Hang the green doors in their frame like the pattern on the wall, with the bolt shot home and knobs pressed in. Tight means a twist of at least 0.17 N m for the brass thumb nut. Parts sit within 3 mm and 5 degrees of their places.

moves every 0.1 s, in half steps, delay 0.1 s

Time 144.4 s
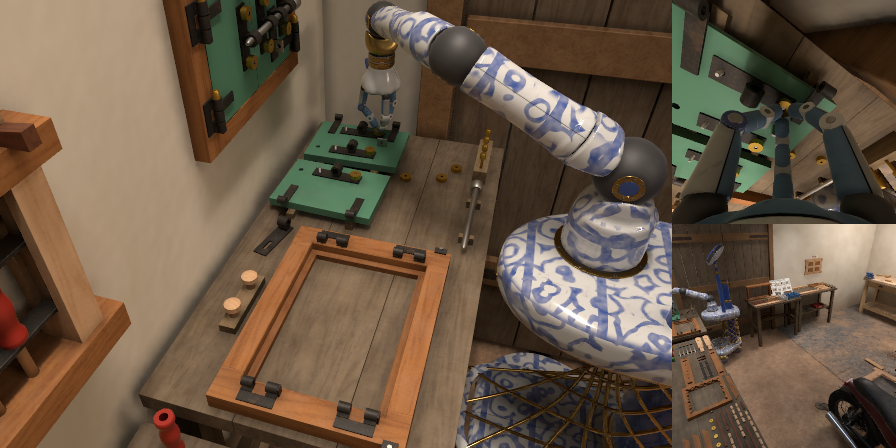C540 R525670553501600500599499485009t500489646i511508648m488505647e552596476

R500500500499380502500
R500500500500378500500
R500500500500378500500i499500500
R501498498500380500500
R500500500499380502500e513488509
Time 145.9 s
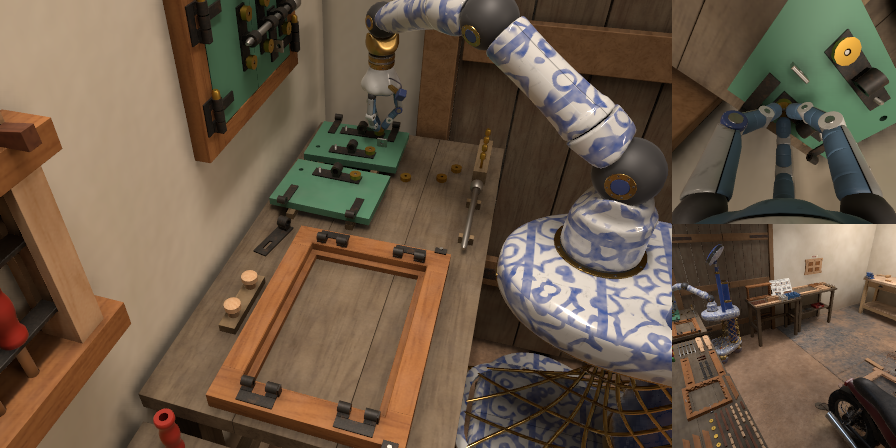C540 R525670552500600500400500495007t500488647i510506647m490505646e565585485

R500500500500380500500
R501500498500380500500e514496512
R500500500500378500500
R498500499500378500500
R500498500500380500500
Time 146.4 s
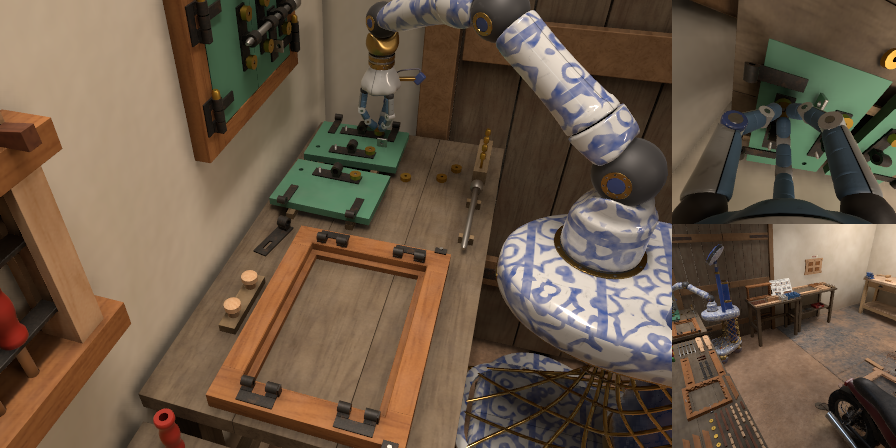C540 R525670552500600500460500408007t500488647i510506647m490505646e570583489

R500498500500380500500
R500500500499386502500
R500500500499428502500
R500500500500474500500
hold
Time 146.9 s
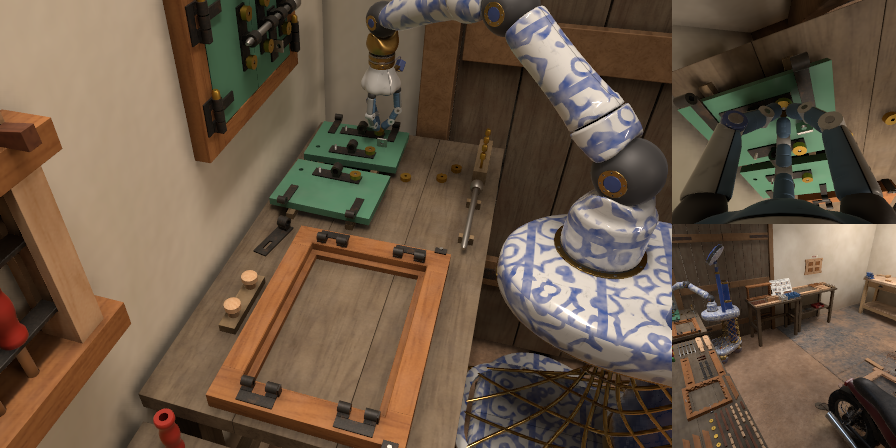C540 R526670553500600500544500410007t500488647i510506647m490505646e575582493

hold
R502508501
R500516500500508500500
R500514500500550500500
R498510499500594500500i501500500e478504483
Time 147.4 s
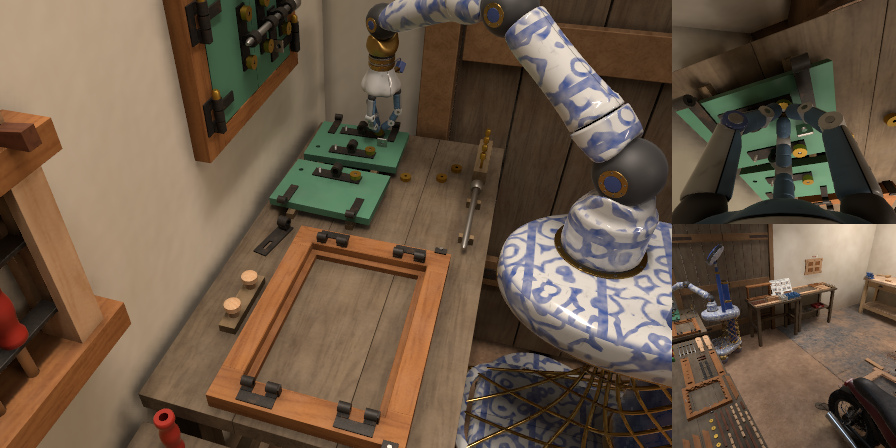C540 R526671553500600500539500408007t500488647i509505646m490505646e575582493

R500510500500618500500m500501501
R500510500500622500500
R500510500500624500500i501502501
R500510500500624497500
R500508500500624497500i501503502
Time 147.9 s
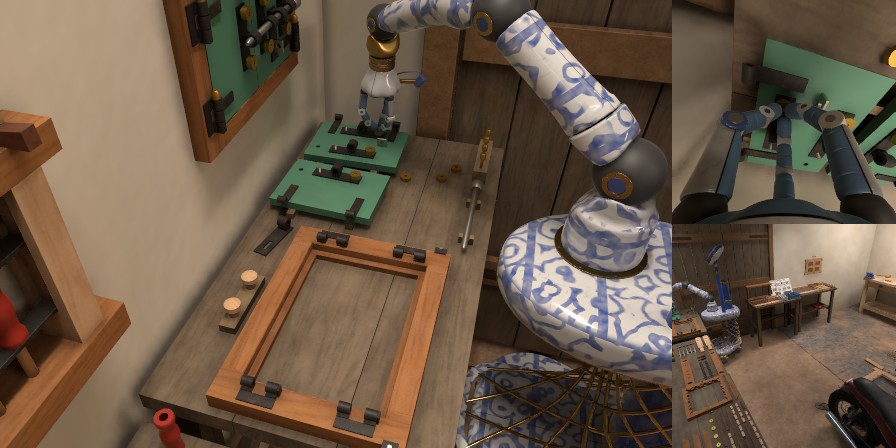C540 R525671552499600500439500421006t500488647i510504646m491506646e570583489

R502510501498622499500
R503510500500622500500m498500502e475512483
R500510500500624500500i501503502e473514482
R500510500498624499500e475516483
R500510500498624499500
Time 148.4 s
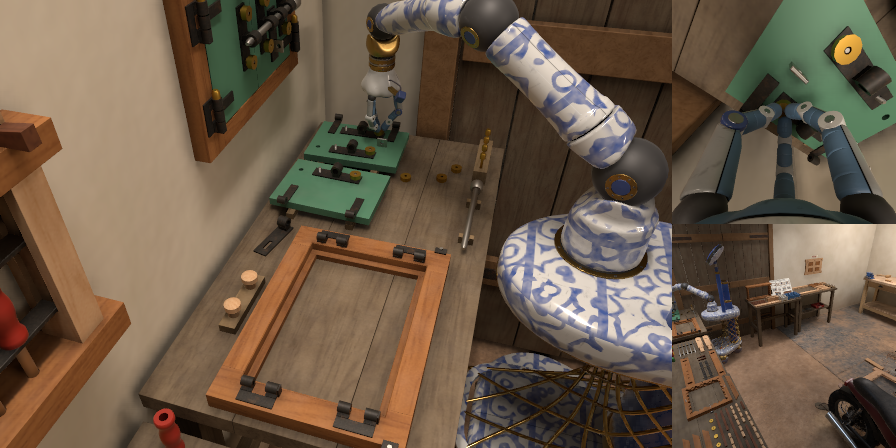C540 R525671553499600500405499530006t500488647i509505646m491506646e563586484

R503510500500624497500i502504502m497499502
R501510498498624499500
R500510500500622500500
R500510500500622500500
R501510498498624499500i502504501m496499501
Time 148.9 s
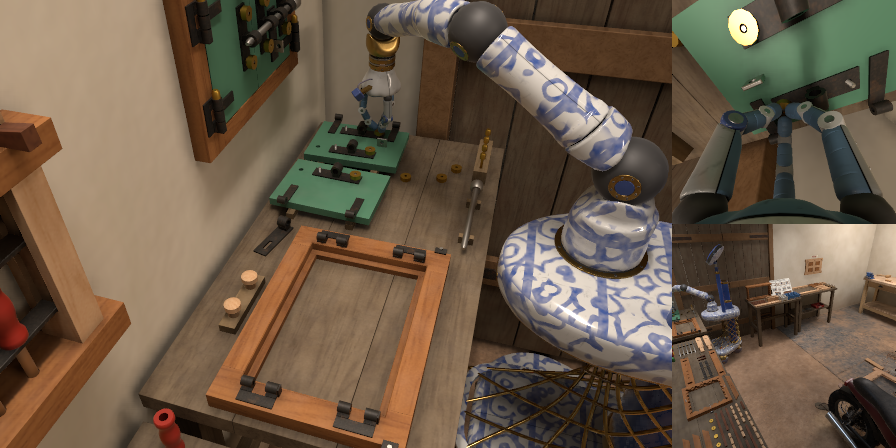C540 R525671553500600501474499597006t500488647i510505647m492506647e559588481

R500510500498624499500e476526487
R500510500500622500500i502504501m495499501
R500510500500624500500i502505502
R500508500500624500500m495499502
R500508500500622500500
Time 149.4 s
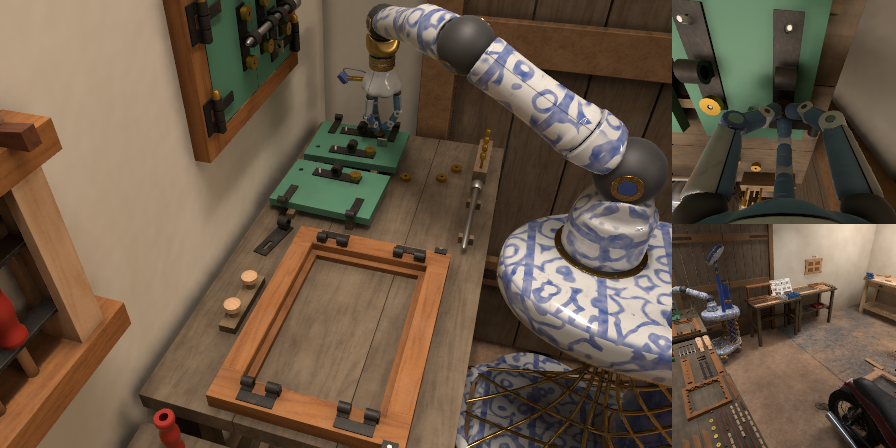C540 R525671553500600500583500556006t500488647i509505646m491506646e554593478

R500508500500622500500m495499502
R500508500500624500500e481526491
R498508499500624500500e481526489
R498506499500616500500m495500502e485522493
R498500499500574500500i503504502
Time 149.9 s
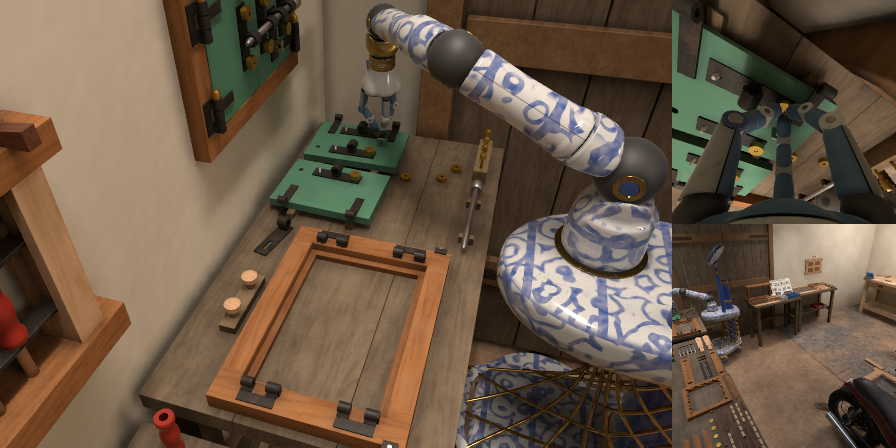C540 R526671552500600500592500461007t500488647i509506646m490505646e551597476

R498492499500520500500
R498492499500456500500i503503502m496500502
R500496500500406500500i500498500m501500500
R500500500500384500500i499496499m504501499
R502498501500380500500i498496498e512484508
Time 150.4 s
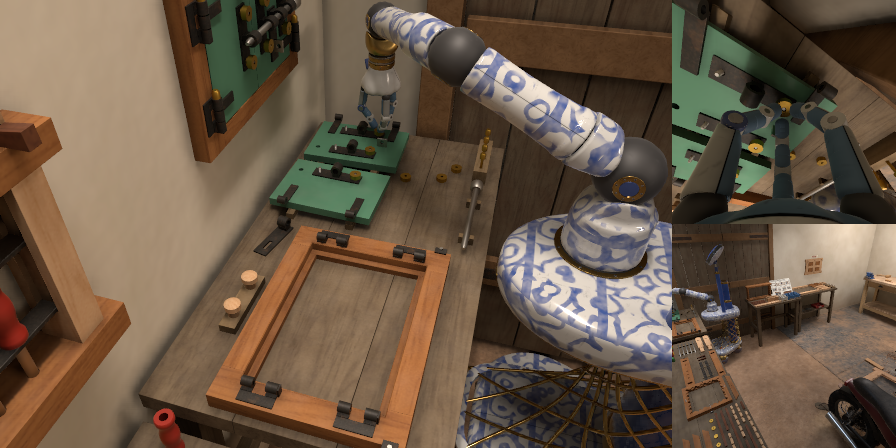C540 R525670552500600500600500495011t500488647i512508648m487506648e552595476

R500498500500378500500m503500499
R500500500500378500500
R500500500498380499500
R500500500498380499500e512488510
R500500500499378502500
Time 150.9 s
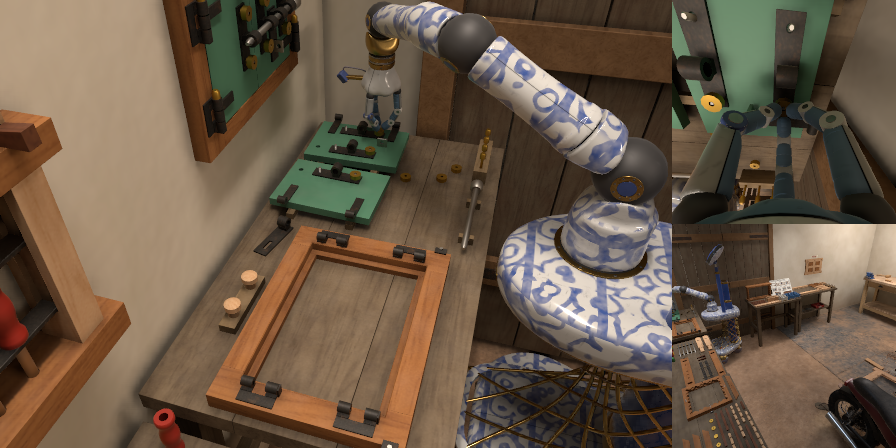C540 R525670553501600500558499582008t500488647i510506646m490506647e555592478

R501500498499378502500
R500500500500380500500
R500498500500380500500
R500498500500378500500e514490512
R500500500498378499500
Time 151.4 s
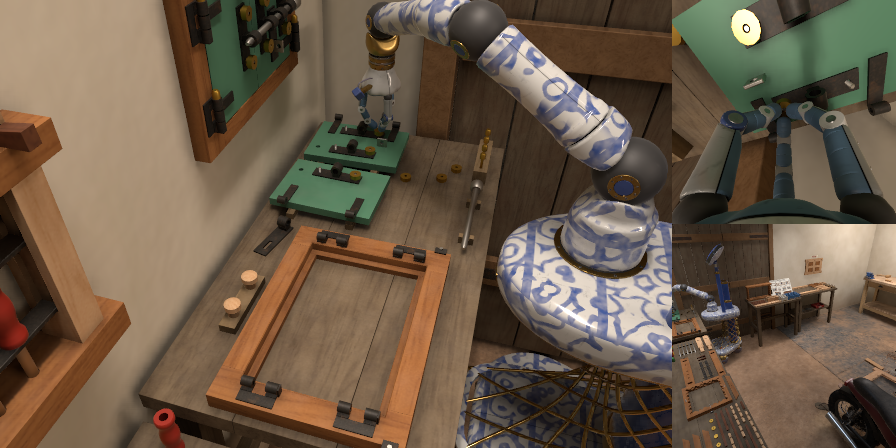C540 R526670553500600500452500588007t500488647i510506646m490506647e560587481

R498502499498378499500
R500500500499380502500
R502498501499380502500
R500500500500378500500
R498500499500378500500e515492510
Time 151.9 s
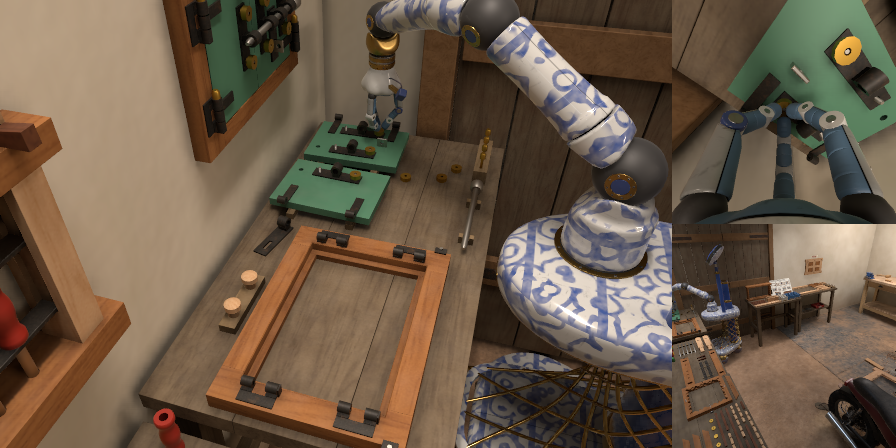C540 R525670553500600500400500496007t500488647i510506646m490506647e565585485

R501498498500380500500
R501500498500380500500
R500500500500378500500
R500500500500378500500
R500498500499380502500
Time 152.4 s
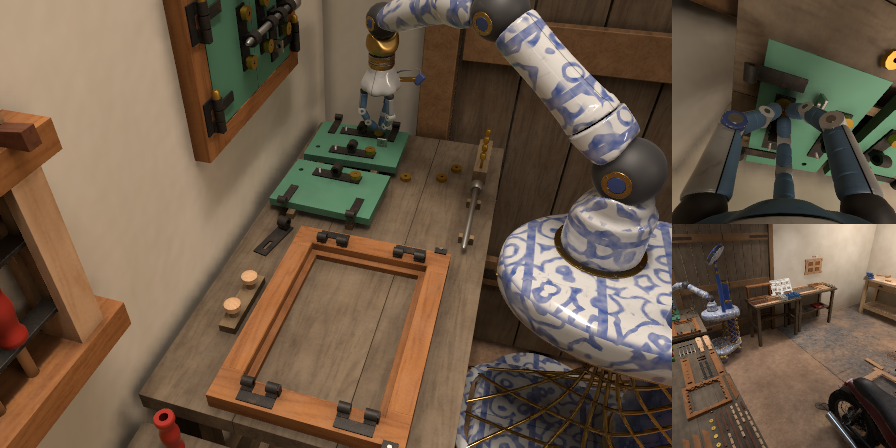C540 R525670552500600500471500404007t500488647i510506646m490506647e571582490

R500500500499380502500e515498513
R500500500500386500500
R500500500500428500500
R500498500500474500500
hold
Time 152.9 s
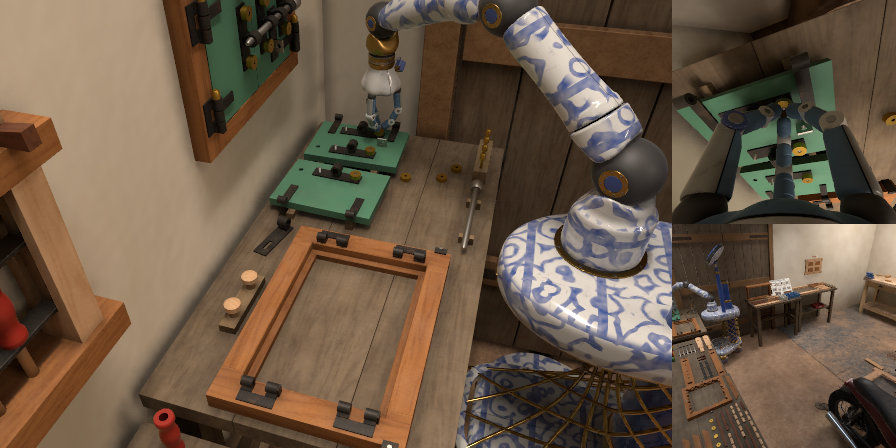C540 R526670553500600500545500410007t500488647i510506646m490506647e574582492

hold
R502510501
R500516500500508500500
R500512500500550500500
R500510500500594500500
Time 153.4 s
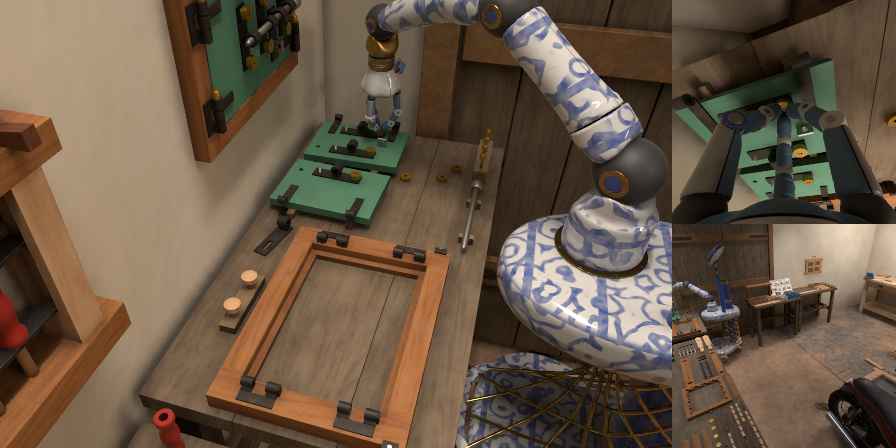C540 R525671552500600500539500408007t500488647i510505646m491506646e574582493

R500510500500618500500
R502510501501622498500t500501499i499501501m499500501
R502510501500622497500m498500501
R502510501498624499500i500502501
R502510501500624500500i500502501e473512482
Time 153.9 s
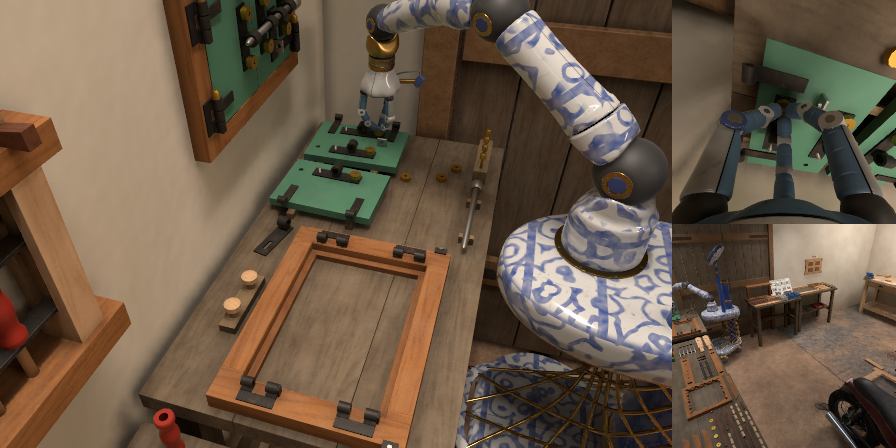C540 R525671552500600500439500421006t500488647i510505646m491506646e570583489

R502510501501624498500
R500510500500622497500
R502510501498622499500i501502501
R502510501498624499500
R503510500498624499500i501503501m498499501
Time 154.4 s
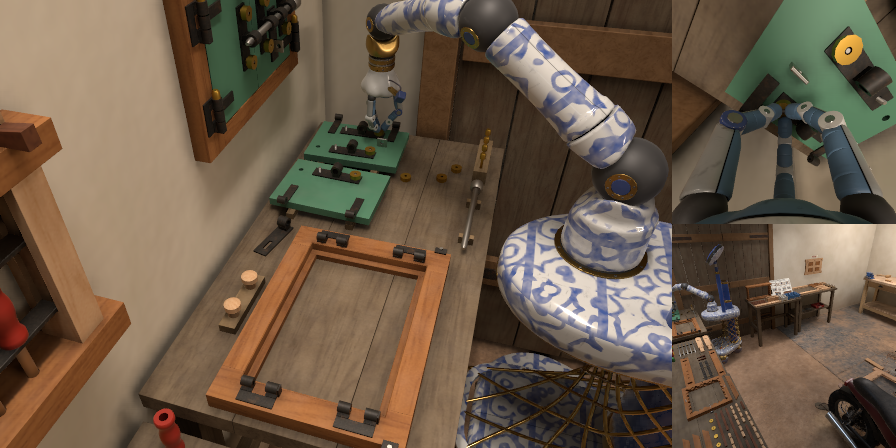C540 R525671553500600500402500519006t500489646i509505646m491507646e564585485

R501510498501624498500
R501510498501624498500i501503502m497498502e473518482
R501508498498624499500e473522485
R502508501498622499500i501504502m496496502
R502510501500622500500
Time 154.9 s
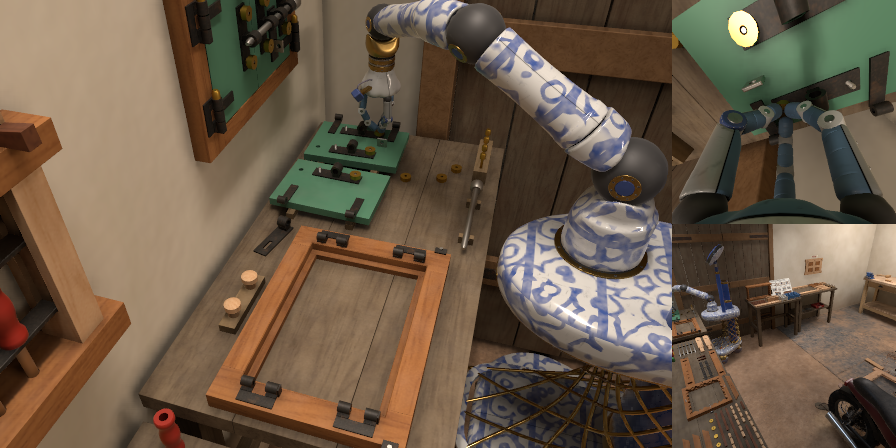C540 R525671552500600500485500599006t500489646i511502647m492507647e558589480

R502510501500624500500m495496501
R501510498498624499500i500507501
R501510498498624499500m493496501
R503510500500624500500i500507502e479524487
R503508500500624500500
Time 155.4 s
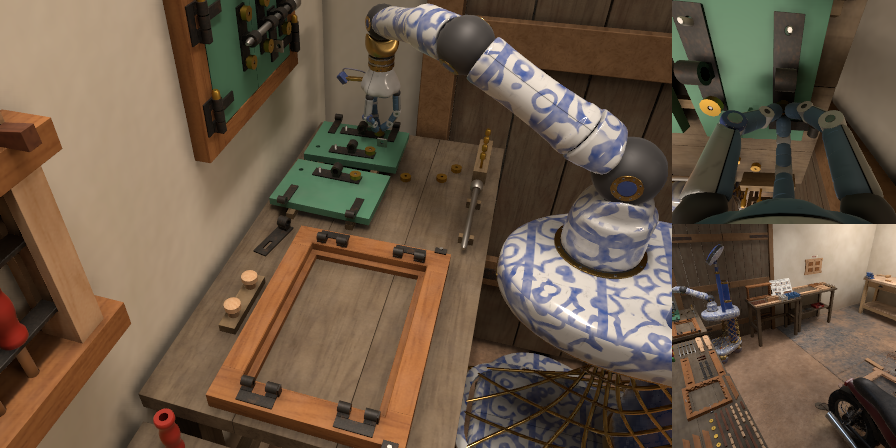C540 R525671553500600500576500565005t500489646i510505646m491504646e555593479

R501508498500622500500m494499502
R501508498498622499500i501507502m495500502
R503508497498624499500
R500506497500616500500i501508502m496501502e482524493
R500500497500574500500
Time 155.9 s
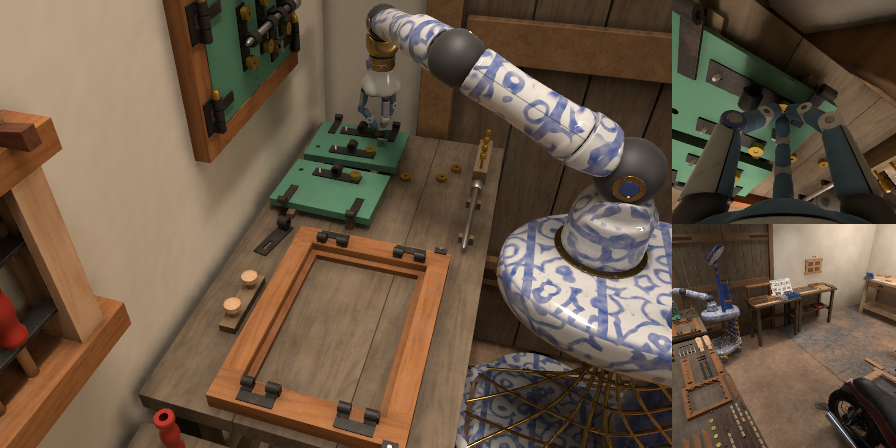C540 R526671553500600500588500453006t500488646i508506646m490504646e550598476

R498492499500528500500m496502502
Ri503504502m496502502
R500496500i501498500m501502500
Ri500495499m503501499
Ri499495499m504500499
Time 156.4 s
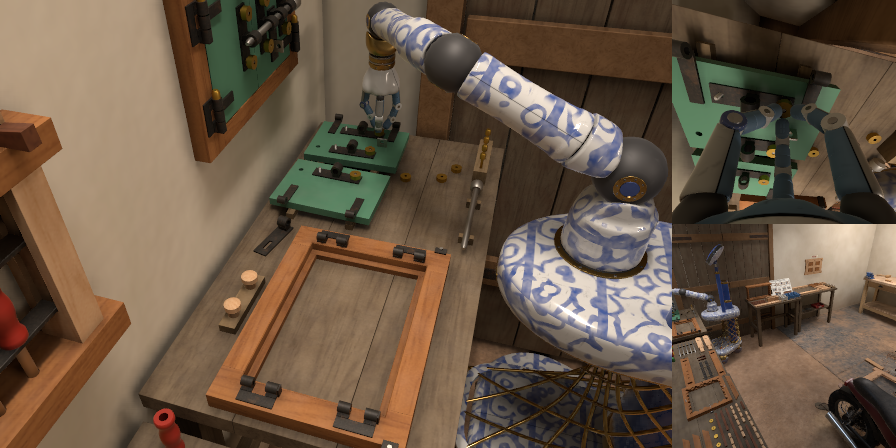C540 R525670553500600500582500442011t500489646i511511648m487506648e550599475

R500494500t500497500i502498499m500501499
R498472499t500491500i507502499m494504499
R498450496497496500500t500486501i512506500m489507500
R489444482492474503500t500483500i515508500m485509500
R479452469489452506500t500482500i516509500m484509500
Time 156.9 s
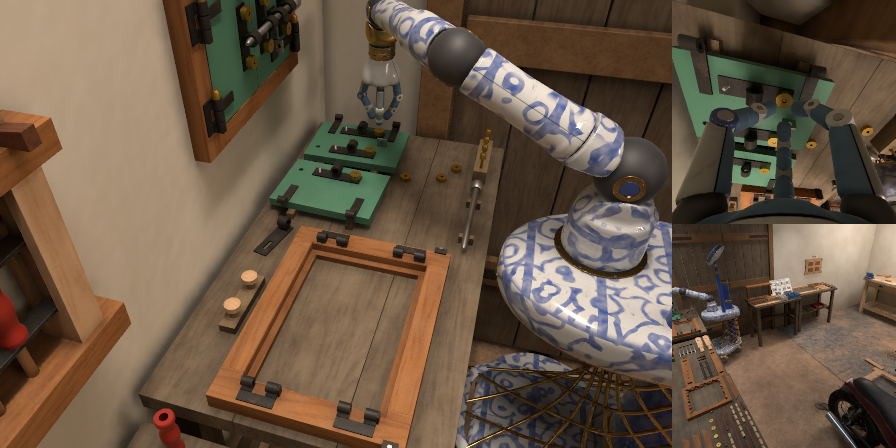C540 R524662551499600498586500449032t500475647i520512647m480512647e552595476

R473472458486438509500t500482500i517510500m483510500
R471490454485432511500t500484500i515509500m485509500
R471500454484432512500t500490500m490506500
R471502454484432515500e505498504
R471500454486432519500e503496503
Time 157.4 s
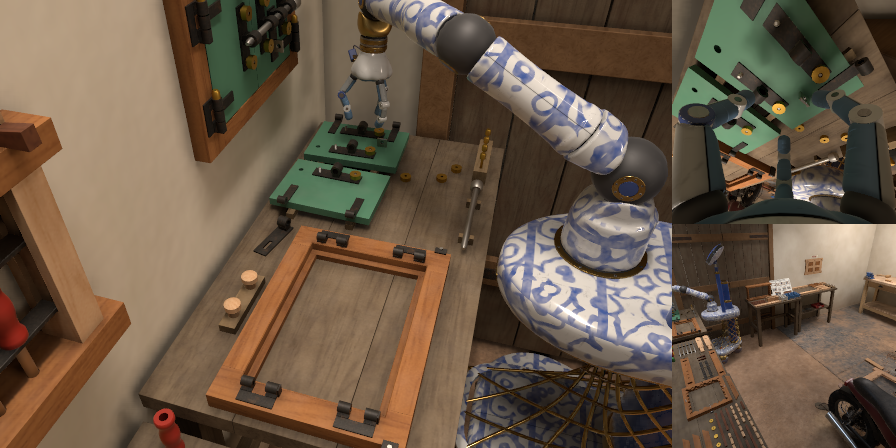C540 R517658540495599485600505500074t500455647i539522647m461522647e554591475

R468500454486432522500e505494504
R470500453487432524500e506492505
R471500454488434526500e505496504
R471500454489434528500
R470500455489434531500
